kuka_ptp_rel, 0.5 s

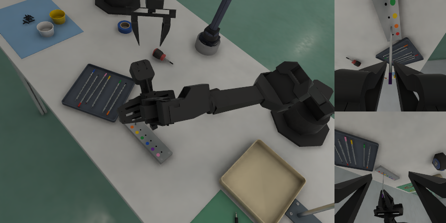R joints 63 2 106 -17 40 28, 306 -72 169, 41 40 -82, -71 71 -1, 66. L joints 32 50 36 40 86 -82, 493 47 135, -25 -60 -76, 92 -40 2, 13. Camera 785 295 713, -48 -25 -84, -63 77 14

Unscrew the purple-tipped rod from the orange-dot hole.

L: PTP_REL {A1 0.49, A2 -4.95, A3 10.46, A4 -0.89, A5 -8.50, A6 3.99}
L: GRIP(0.1)
